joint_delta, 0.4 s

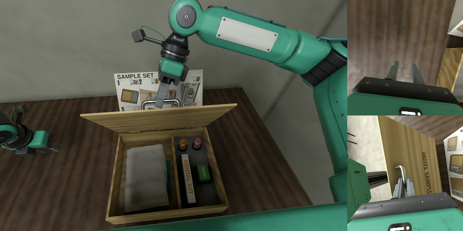R joints 93 28 -76 107 119 -86 -4, 451 3 383, -32 34 -88, 94 0 -34, 10. L joints 84 84 -98 126 70 -68 46, 465 419 169, 25 0 -97, 0 -100 0, 36. Torso joints 698. Base. Head -6 49. Camera 132 -5 686, 66 -7 -75, -10 -100 0

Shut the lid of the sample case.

R460525477634474567576498 L500498500499499499501500 B500500500
